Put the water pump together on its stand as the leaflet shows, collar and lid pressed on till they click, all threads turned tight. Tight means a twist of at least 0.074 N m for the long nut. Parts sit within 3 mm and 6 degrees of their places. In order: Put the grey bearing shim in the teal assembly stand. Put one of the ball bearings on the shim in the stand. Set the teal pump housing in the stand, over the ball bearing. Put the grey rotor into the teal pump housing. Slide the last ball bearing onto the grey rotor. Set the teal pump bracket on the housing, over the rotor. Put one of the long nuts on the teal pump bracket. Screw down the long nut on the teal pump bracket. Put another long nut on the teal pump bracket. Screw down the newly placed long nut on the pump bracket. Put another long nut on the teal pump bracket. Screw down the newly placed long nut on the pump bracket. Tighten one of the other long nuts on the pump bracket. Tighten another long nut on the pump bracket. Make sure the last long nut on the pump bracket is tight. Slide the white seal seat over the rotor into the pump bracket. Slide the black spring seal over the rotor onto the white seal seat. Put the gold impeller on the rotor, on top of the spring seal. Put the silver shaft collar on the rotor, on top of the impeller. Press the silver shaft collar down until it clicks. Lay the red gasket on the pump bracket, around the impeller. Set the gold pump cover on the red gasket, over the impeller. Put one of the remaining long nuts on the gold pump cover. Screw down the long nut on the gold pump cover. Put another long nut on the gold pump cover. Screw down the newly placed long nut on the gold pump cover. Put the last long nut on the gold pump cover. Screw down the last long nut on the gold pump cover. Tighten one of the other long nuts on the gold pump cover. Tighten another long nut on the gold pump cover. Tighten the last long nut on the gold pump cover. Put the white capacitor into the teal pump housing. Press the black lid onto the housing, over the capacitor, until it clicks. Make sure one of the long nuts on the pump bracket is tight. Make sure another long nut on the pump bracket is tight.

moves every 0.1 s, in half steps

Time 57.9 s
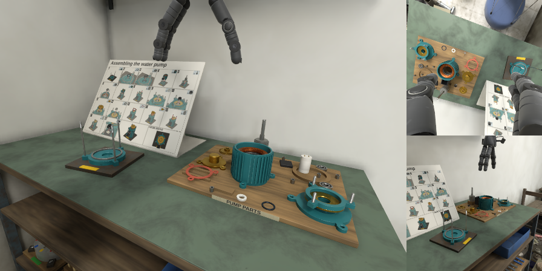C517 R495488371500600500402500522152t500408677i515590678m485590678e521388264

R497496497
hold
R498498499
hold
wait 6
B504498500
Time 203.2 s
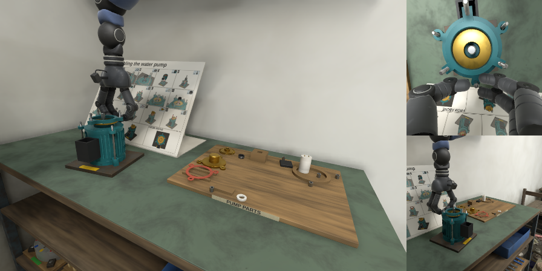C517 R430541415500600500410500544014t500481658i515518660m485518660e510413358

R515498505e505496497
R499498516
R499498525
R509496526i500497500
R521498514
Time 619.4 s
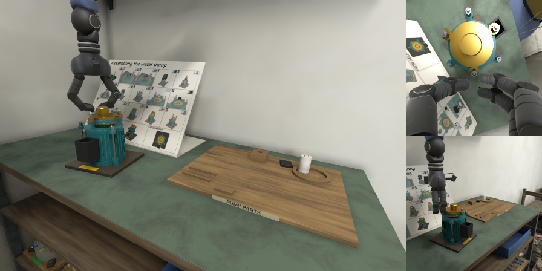C517 R410532411500600500417500444013t500481659i515516659m485517660e497402367

R505496485i500500501
R524500497i500501501
R529500488e522496490
R521498477i500501500
R511496476
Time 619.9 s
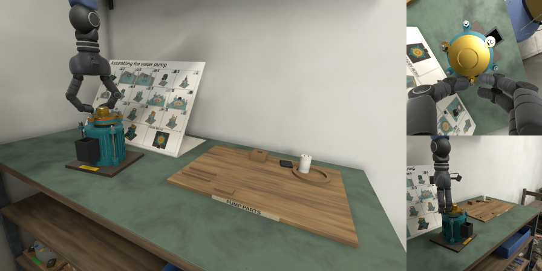C517 R414532408500600500417500444015t500479659i515517660m485517660e501401364

R514498502t500502499
R518498532
R505498533
R485500516
R477498514
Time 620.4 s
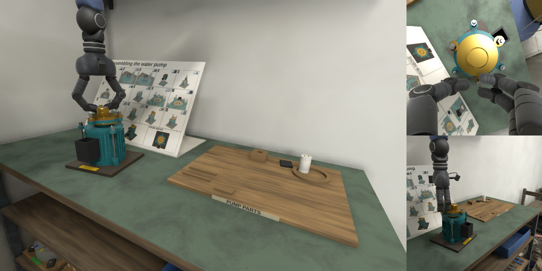C517 R416533411500600500417500444014t500481658i515519660m485517660e501402364

R481496522
R494496527i500497499
R503498526
R483498487i500495498e492502506
R456496443e490504505
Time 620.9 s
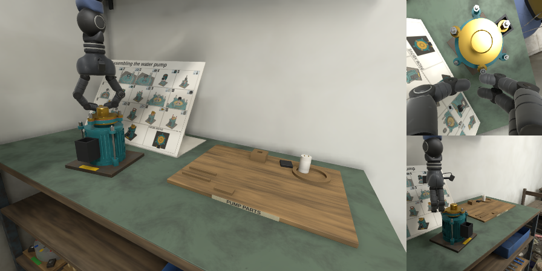C517 R413533415500600500417500444013t500481658i515517660m485517660e497402366

R471496450
R505496483i500501500
R524498497i500501501
R530500490
R523500478t500499500
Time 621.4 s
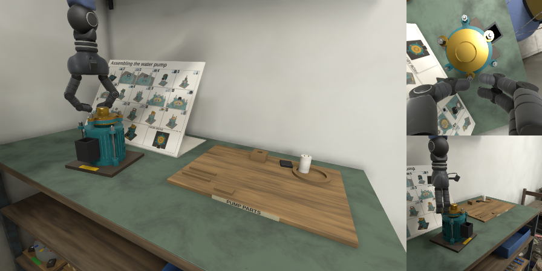C517 R412532410500600501417500444013t500481658i515517660m485517660e500402365

R515498469
R515496498t500501500
R518498532t500502500
R502500534
R482500518e481498513
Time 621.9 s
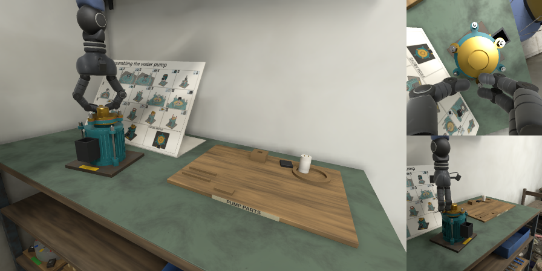C517 R417532411500600500417500444013t500481659i515517660m485517660e502402364

R477498514
R483494522
R496496526i500498499
R503498524i500497498
R484498485
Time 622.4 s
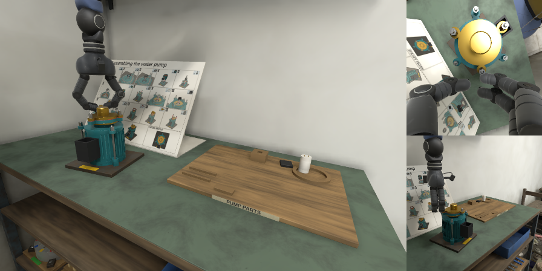C517 R414532417500600500417500444014t500481659i515519661m485517660e498401366

R457498441i500497498
R471496450
R505496485i500500501
R526498497i500501501
R530500490
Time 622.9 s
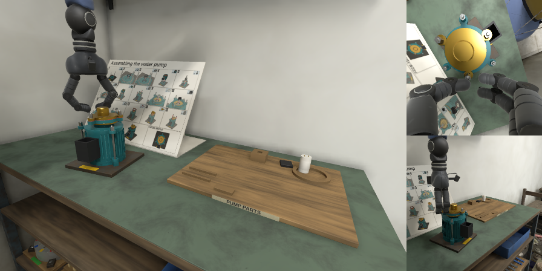C517 R411532410500600501417500444013t500481659i515517660m485517660e499402365

R524500488
R517498491t500500499e512496493
R509496498
hold
hold
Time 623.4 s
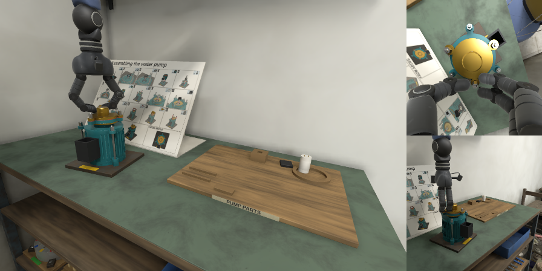C517 R416532408500600501417500444014t500481658i515517660m485517660e502401364

hold
R498498499
R499498498
hold
R499498498
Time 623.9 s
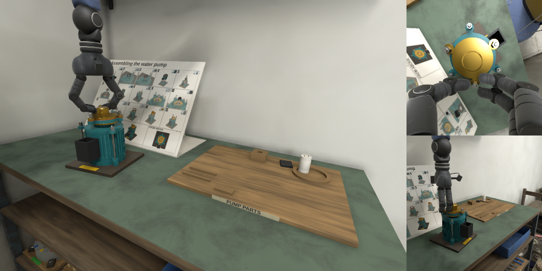C517 R416532409500600500417500444014t500481658i515517660m485517660e502401364

hold
hold
R506498508
R511498518
R497496516
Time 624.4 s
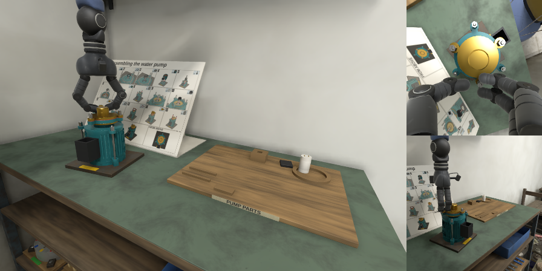C517 R417533411500600500417500444015t500481658i515519660m485517660e503401364

R481496509
R475496515
R481498523i500498499
R494498527i500497499
R502496521i500496498
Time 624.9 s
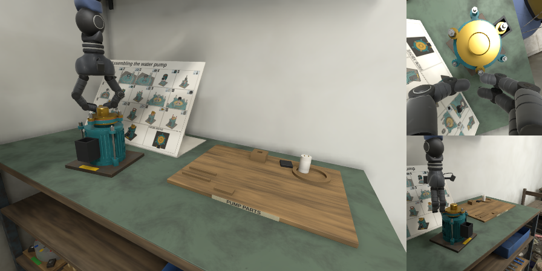C517 R414533416500600500417500444015t500481658i515519661m485517660e498402366

R481496480
R455496441i500497499
R472496452e494500505
R508496488i500500501
R526498497i500501501
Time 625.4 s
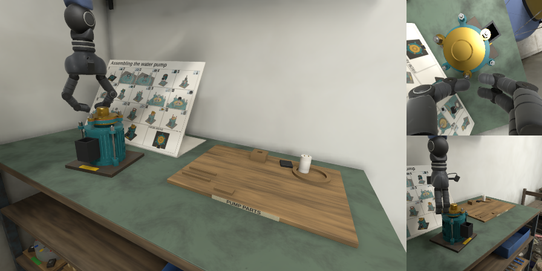C517 R411532410500600501417501444013t500481658i515516660m485517660e498401366

R529500488t500500501
R522500475i500501500
R513500470
R504498493t500503500
R502498515t500503499
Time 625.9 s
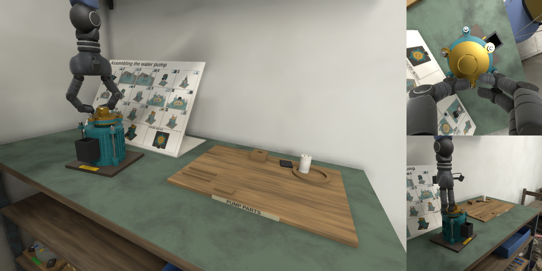C517 R415532407500600501417500444014t500481659i515517660m485517660e503402363

R499498516
hold
R500498500t500499500
hold
hold
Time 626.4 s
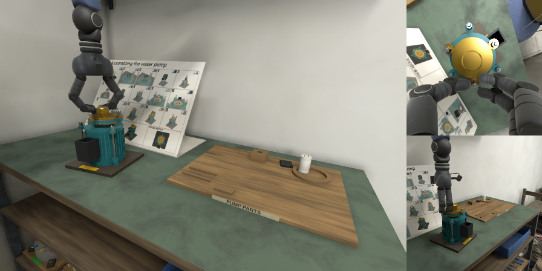C517 R416532409500600500417500444013t500481659i515517660m485517660e502402364

hold
hold
hold
hold
R497496497
hold
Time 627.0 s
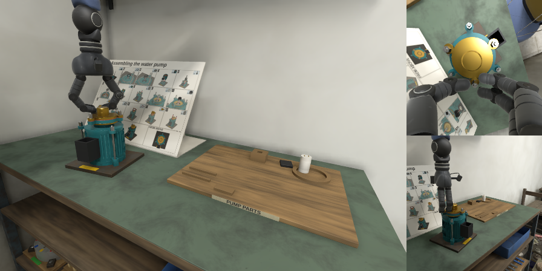C517 R415532408500600500417500444014t500481659i515517660m485517660e502402364

hold
R508498509
R514500517
R500500515
R481498509
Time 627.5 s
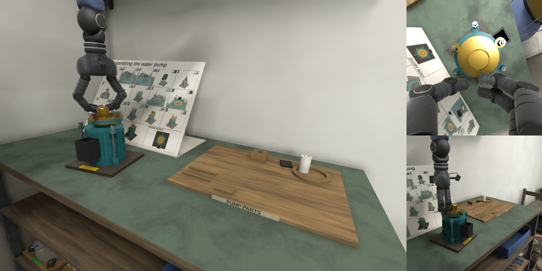C517 R417533411500600500417500444014t500481659i515518660m485517660e502402364

R475496513
R481496523
R496496528
R502498521i500496499
R480498482i500495498
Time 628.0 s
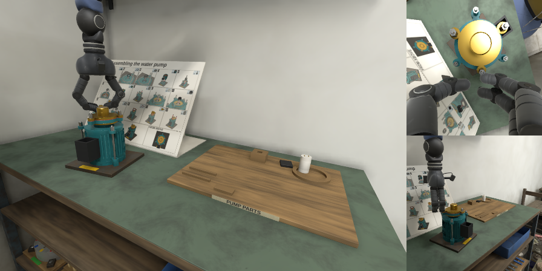C517 R414533416500600500417500444015t500481659i515519661m485517660e498402366

R455496441e488500507
R472496452
R506496485i500501500
R526500495
R529500488
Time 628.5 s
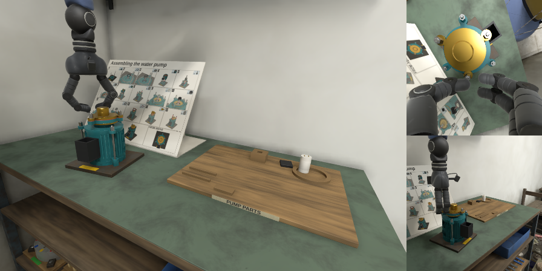C517 R411532410500600501417500444013t500481659i515517660m485517660e499401366

R524500476
R515500469
R507496492t500503498
R502498515
R499498518t500501499
